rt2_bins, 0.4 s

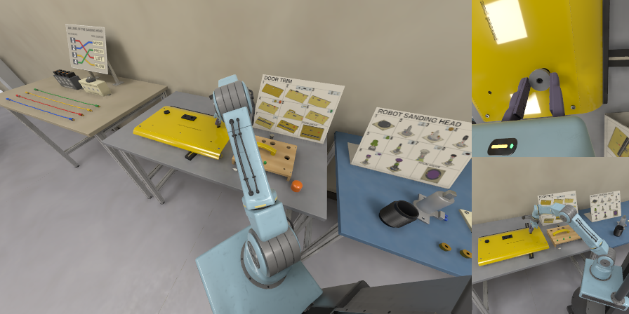R 707 -155 95, 33 26 -91, 62 -78 0, 33. Head -30 47. Camera 9 145 595, 59 -34 -73, -50 -87 0

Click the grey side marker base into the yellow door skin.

0 129 128 114 128 128 128 177 128 128
